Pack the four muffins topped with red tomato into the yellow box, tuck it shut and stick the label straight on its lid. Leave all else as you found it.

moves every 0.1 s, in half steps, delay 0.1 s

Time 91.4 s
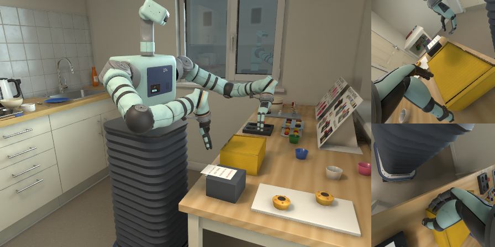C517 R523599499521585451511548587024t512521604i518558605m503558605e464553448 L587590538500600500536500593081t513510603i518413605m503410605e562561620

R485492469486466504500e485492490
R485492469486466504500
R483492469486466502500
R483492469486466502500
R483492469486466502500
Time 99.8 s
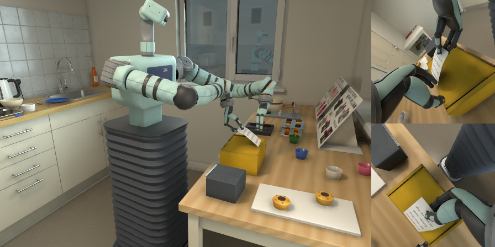C517 R562590524576553461446584510000t513534604i518544605m504542605e500544483 L585591534500600500535500594030t513482604i518440605m503439606e562562617

R483530505 L458520437497500497500
R483524505e493524504 L462520444
R488512503 L472524464
L483528484
L490528494
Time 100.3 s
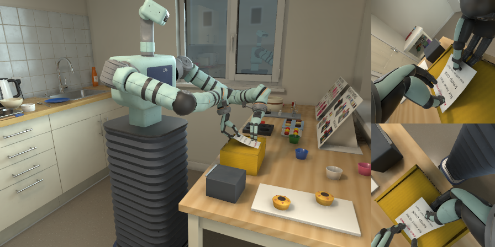C517 R558598525576553461446584509000t513534604i518544605m504542605e498549484 L575598519502600498536501593030t513482604i518440605m503439606e559568607

L493522498499500498500
L494510500
L496502499
hold
Lm500499500
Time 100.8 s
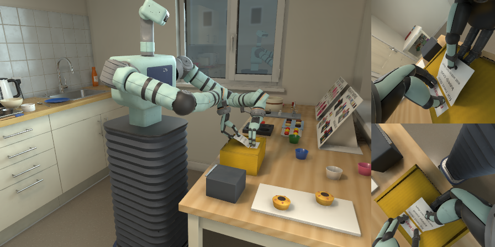C517 R558598525576553461446584509000t513534604i518544605m504542605e498549484 L574602518503600498536501593030t512482604i518440605m503440605e557570606

Rt500507498i500497499m500496498
Rt500502499i500499499m500499499
Rt500499500i500501500m500501500
Rt500499500i500501500m500502500
Rt500498500i500502500m500502500
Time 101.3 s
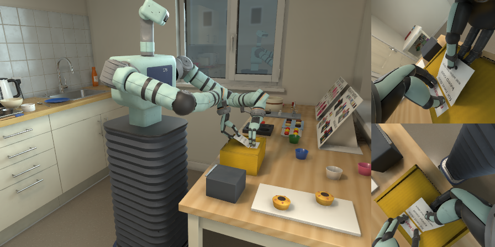C517 R558598525575553461446584509000t513533604i518545605m504542605e498549484 L574602518503600498536501593030t513482604i518440605m503440605e557570606

Rt500497500i500503500m500503500 Lm500499500
Rt500494500i500506500m500508500
Rt500493500i500509500m500513500
Rt500494500m500513500
Ri500505500 Lt500499500
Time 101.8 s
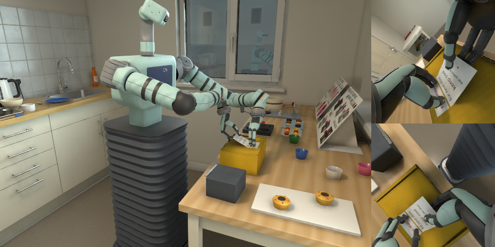C517 R559598525576553461446584509010t513528604i518551605m504550605e498549484 L574602518503600498536501593030t513482604i518440605m503439605e557570606

Ri500503500m500501500
R490496501506502500500t500499500m500497500 Lt500499501
R482494503514504498500i500502501 Li501500501
R473494507520504497500 Lt500499501
R465494510520504499500i500500501m500499500
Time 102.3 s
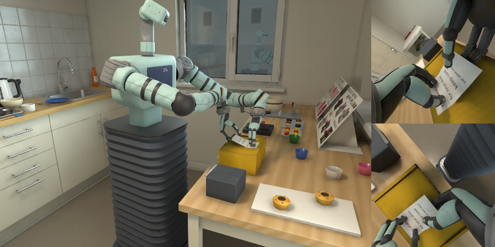C517 R557597526575554462447584514019t513524604i518557605m504556605e497550482 L574602518503600498536501593029t514481605i518439605m503439605e557570606

R452492513514504505500i500497500 L498504501t498500500i500500499
R436494516509502510500
R432494500508500512500
R435496481507500517500 L496504501t498501499
R445498472505502517500 L483504507
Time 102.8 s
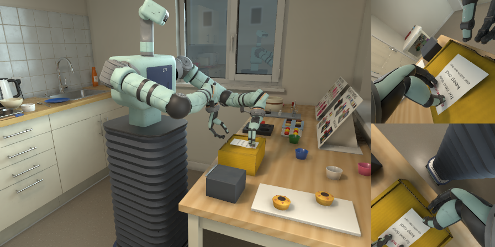C517 R543596529572562468444579526018t513524604i518555606m504555605e494550475 L574602518503600498536501593029t514481605i518440605m503439605e557570606

R459498472504502514500e479502468 L466506513
R477498484502500508500e486506481 L455504518t501502500
R491496496501500504500 L452504521t502502501m500500501
L452506523t503500501
L454504521t503493500i500503500m500502500
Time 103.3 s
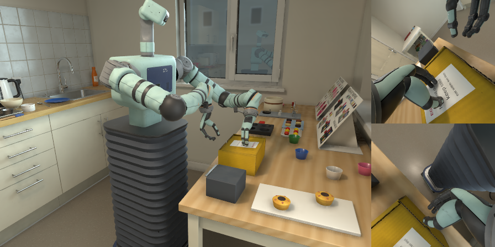C517 R533596524566569471437572529018t513524604i518555606m504555605e490550468 L566603521503600498536501593030t510482604i518440605m503439605e555573612

L457504518t504487498i499507499m500505499
L461504517t502489498m500503499e484516517
R498498499 L476504511t502496499i500503500m500501500e488512509
Lt501503500i500498500m500499500
L496500501t501506501i500496501m500498501
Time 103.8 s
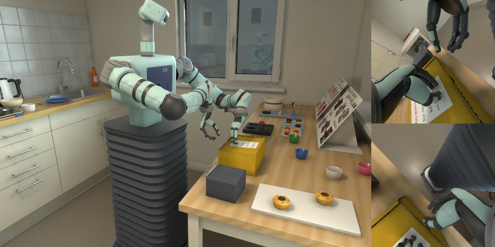C517 R534596524565570470437572529018t513524604i518555606m504555605e490549468 L556603526503600497536501593014t512471603i517446604m503443604e553576617

Lt500507501m500497501
Lt500506502i500496501
L498502501500504500500t500505501
L498504501500506500500
L498506501500504500500t500504501i500498501
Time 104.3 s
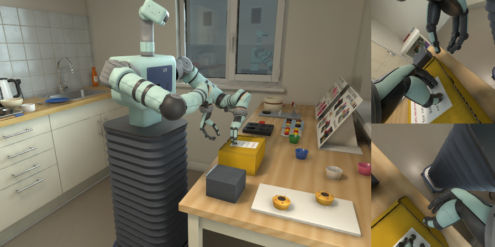C517 R533596524565570470437572529018t513524604i518555606m504555605e490549468 L556603526503600497537502593021t513476603i517443605m503441605e553576617

L502506499
L513504494t500504501
L526504489i500497500
L535504484t498504501m500499500
L537502484
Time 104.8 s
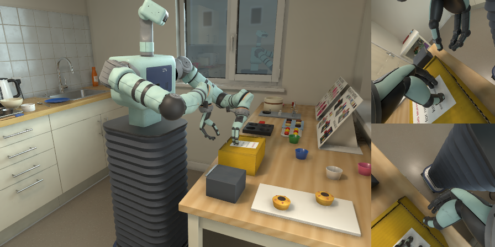C517 R533596524565570470437572529018t513524604i518555606m504555605e490549468 L558603524502600497539502592024t515478604i517442605m503441605e554575615

L537502484
L537502484
L535502484
L530502488
L517502493
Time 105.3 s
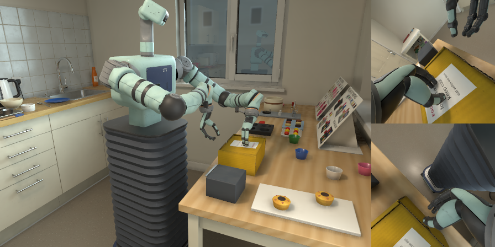C517 R533596524565570470437572529018t513524604i518555606m504555605e490549468 L568603520502600498539501592026t517479604i517440605m503440605e556572609

Lt495504500m500499500
Lt494504500
Lt494505500
Rt500497500i500502500m500503500 L502500501t494508500i500496500m500497500
Rt500491500i500508500m500509500 L503484503t494514500i500489500m500492500
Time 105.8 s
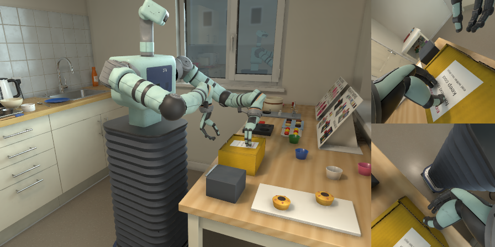C517 R533596524565570470437572529018t513524604i518555606m504555605e490549468 L570603519502600497539501592028t514480604i517440605m503439605e557571607

Rt500486500i500513500m500514500 L503462510t495521499i500485500m500486500
Rt500483500i500517500m500517500 L503442526t500518500i500483500m500483500
Rt500482500i500518500m500518500 L504434546502500501500t503516500i500483500m500482500
Rt500481500i500518500m500518500 L505440565t503512500i500488500m500484500e513472548
Rt500483499i500513499m500517500 L507452577i500492499
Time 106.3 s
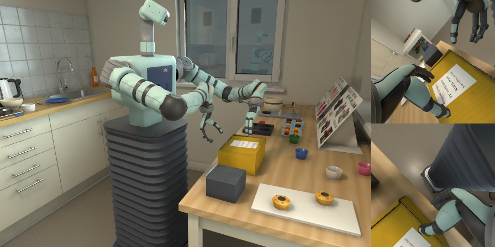C517 R534596524565570470437572529059t513504605i518576606m504576605e490549468 L572590526502600498539501592075t511505604i517417605m503418605e560565613

Ri500510498m500511500 L507458579503502503500t501503499i500496499
L509460576504502505500
L506466561
L503474543502500501500
L501486520502500501500
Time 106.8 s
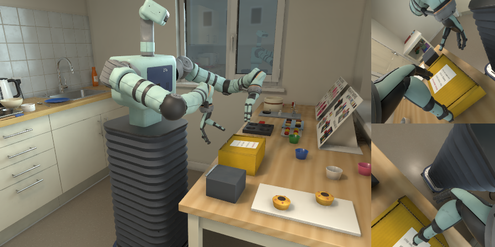C517 R534596524565570470436572529081t512490603i518588604m504590605e490549468 L575581545501600499539501592081t513510603i518411604m503411605e561558630

L497494505
hold
hold
L498498501
hold
hold
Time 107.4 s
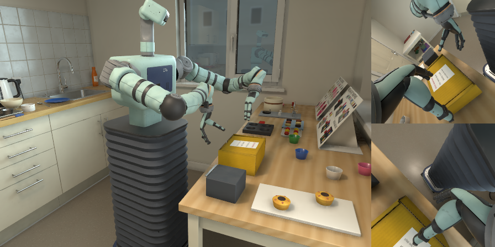C517 R534596524565570470436572529081t512490603i518589604m504590605e490549468 L575580547500600500539500592081t513510603i518411604m503411605e561557632

hold
hold
hold
hold
hold
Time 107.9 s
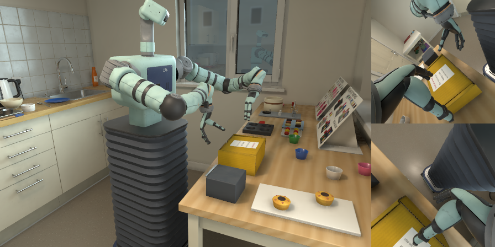C517 R534596524565570470436572529081t512490603i518589604m504590605e490549468 L575580547500600500539500592081t513510603i518411604m503411605e561557632

hold
hold
hold
hold
hold
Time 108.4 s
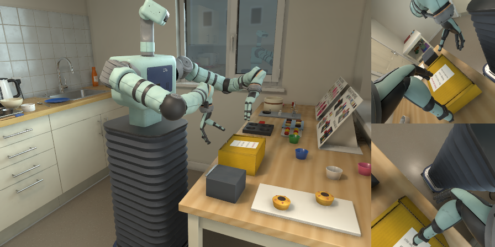C517 R534596524565570470436572529081t512490603i518589604m504590605e490549468 L575580547500600500539500592081t513510603i518411604m503411605e561557632

done
